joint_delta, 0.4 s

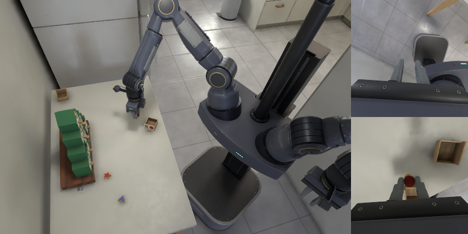R joints 66 37 38 111 117 -44 -111, 357 -423 79, 1 0 -100, -83 -56 0, 25. L joints -47 -31 -42 130 -41 80 18, 235 322 295, 0 0 -100, 0 -100 0, 25. Torso joints 588. Base. Camera 743 190 1012, -45 -41 -80, -74 67 7

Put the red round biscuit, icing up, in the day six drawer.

R463471451632407576685499 L500500500500500500500500 B500500500
